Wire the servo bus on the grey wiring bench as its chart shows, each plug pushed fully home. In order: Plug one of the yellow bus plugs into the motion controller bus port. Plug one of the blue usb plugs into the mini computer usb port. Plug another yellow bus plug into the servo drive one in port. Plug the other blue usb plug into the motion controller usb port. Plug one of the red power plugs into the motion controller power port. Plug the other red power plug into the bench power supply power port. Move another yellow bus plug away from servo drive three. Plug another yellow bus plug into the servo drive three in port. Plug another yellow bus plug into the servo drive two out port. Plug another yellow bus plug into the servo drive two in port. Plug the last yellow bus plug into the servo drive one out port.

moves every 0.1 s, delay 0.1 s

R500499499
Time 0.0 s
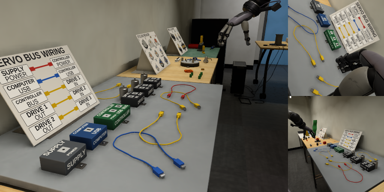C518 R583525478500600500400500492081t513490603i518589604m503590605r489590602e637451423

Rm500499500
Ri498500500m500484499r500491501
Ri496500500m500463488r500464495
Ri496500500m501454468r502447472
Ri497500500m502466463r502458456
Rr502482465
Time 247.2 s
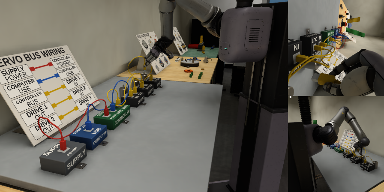C518 R501561561430571492495485401004t511528604i514550605m506538552r492536546e531475541

R502500495 B501497500
hold
hold
hold
R501500500500493500500
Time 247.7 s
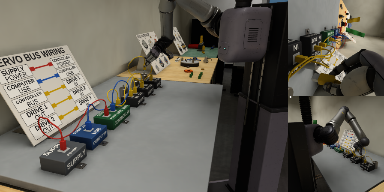C518 R501561560430571492496485401004t511528604i514550605m506538552r492536546e531474541

R501501501500486500500
R501503503500478500500e493506519
R500503503500474500500e494505524
R500504503500471500500e495502530
R500504503500470500500e495505525
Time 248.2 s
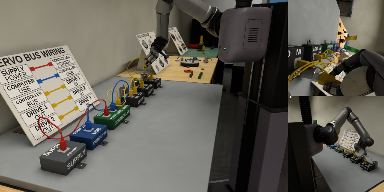C518 R501562561435571475520485403004t511528604i514550605m506538552r492536546e529476546

R500504502500469500500e494508521
R500504502500469500500e495508519
R499503501501469500500e495510515
R499504501501470500500e496509516
R498504501500470500500e496510514
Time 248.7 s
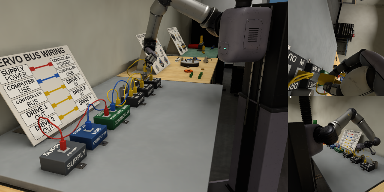C518 R502564561453572449561485422004t511528604i514550605m506538552r492536546e527479556

R498504501500471500500e496510515
R498503501500473500500e496510514
R499503501501476500500
R499505500501481500500
R500509499500486500500t505522492i503477490
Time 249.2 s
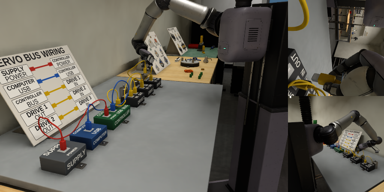C518 R501566561476572434587485452004t511528604i514550605m506538552r492536546e525483561

R500513499500492500500
R501516499500496500500
R501512499
hold
hold
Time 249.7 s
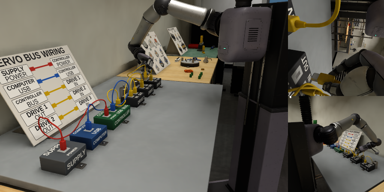C518 R501571561483572432591485461004t512527604i514550606m506538552r492536546e523489561

hold
R500506499504501502500
R500511498508501504500
R500511498
hold
R501501499502500501500
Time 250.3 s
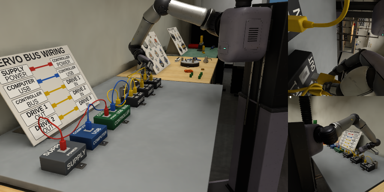C518 R501574561481575437591490460004t513527604i514550606m506538552r492536546e523489559

hold
hold
hold
R501501499499500500500
R502503499498499500500
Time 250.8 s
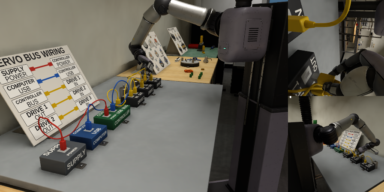C518 R501575561480576438591491460004t513527604i514550606m506538552r492536546e523489558

R502505499497499500500
R502506499
R502506499
R501506499
R501506499
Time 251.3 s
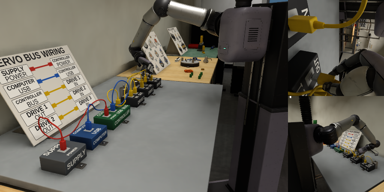C518 R501577561481574436591490461004t513527604i514550606m506538552r492536546e522491560

R500506499500502500500
R499506500500503500500
hold
hold
Rt503523491i503476489
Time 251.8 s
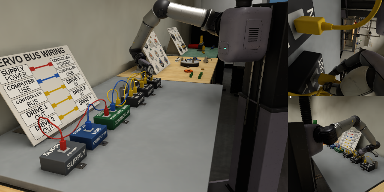C518 R501579561479574436590490459004t512527604i514550606m506538552r492536546e522493561

hold
hold
R499504500500501500500t506531484i506467481
R498506500500502499500t506534482i506465478
R497508500499503498500t507534482
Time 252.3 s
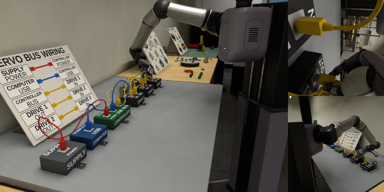C518 R501580561479574436590490458003t510528604i514550606m506538552r492536546e522493561

R497508500499504497500i507464478
R497509500
R496510500500504498500
R496512500
R496512500500502499500
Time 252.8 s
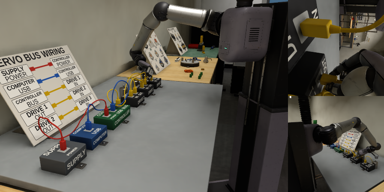C518 R501582561479574436588485454002t508530603i513551606m506538552r492536546e521496563

R495509500
hold
R497507499502499501500
R499505498502498502500
R500503497503497503500
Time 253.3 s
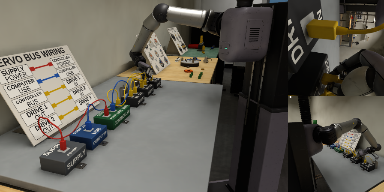C518 R501583562479573435588485454001t507531603i513552606m506538552r492536546e521498564

R500500497502497503500
R500498497502497503500
R501497498502497503500
R501497498
hold
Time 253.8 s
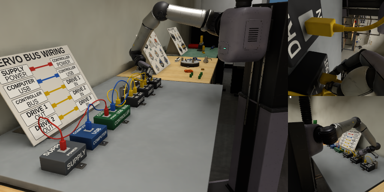C518 R501582561479574436590490458002t510530603i514551606m506538552r492536546e521495561

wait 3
Rt507532483
Rt506524489i505471485m500500502r500499502
Rt503506497i501490495m499499506r500499504
Rt502494501i499504499m499500506r500498508
Rt503492501i499506500m500499507r500499507
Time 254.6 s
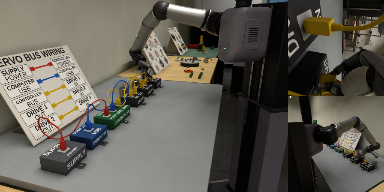C518 R501582561479574437590490458005t511527604i513552605m505537557r492534551e521495561

Rt503492501i499507500
Ri499504500
Rt501495500i500501500m500500501
R501498501i500499500
R504490507
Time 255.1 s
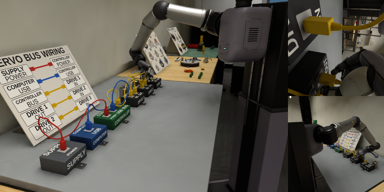C518 R501582561479574437590490458014t513520604i513558606m506536562r492534555e521495561

R506478515
R508464522t500499501
R509453523i500502500
R508445517t500501500
R508441508t500499500i500504500
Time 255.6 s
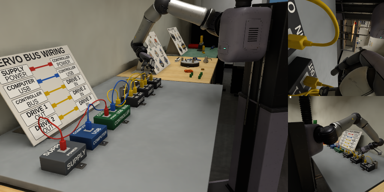C518 R503570568478574437590490458016t513518605i513558605m506536562r492534555e523488563

R515443498
R526449491t499497500i500503500
R539459485t500496500i500504500
R548469482t500497500i500502500
R551477481t500495500i500505500
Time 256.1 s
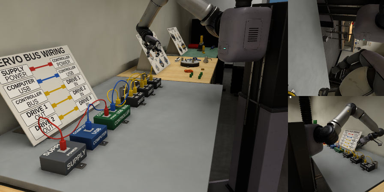C518 R515547566478574437590491458022t513515605i513564606m506536562r492534555e534467555

R548483483
R533489488
hold
hold
R501500499
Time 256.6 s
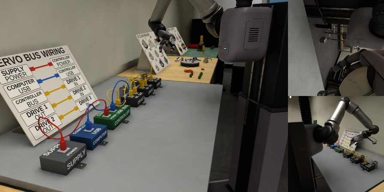C518 R527542562478574437590491458028t513511605i513567606m506536562r492534555e541460550

hold
hold
hold
hold
hold
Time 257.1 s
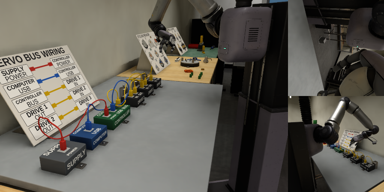C518 R528543562479574437590490458028t513511605i513568606m506536562r492534555e541460550

hold
hold
hold
hold
hold
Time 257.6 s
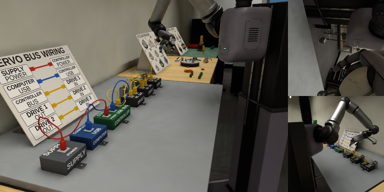C518 R527543562479574437590490458028t513511605i513568606m506536562r492534555e541461550

done
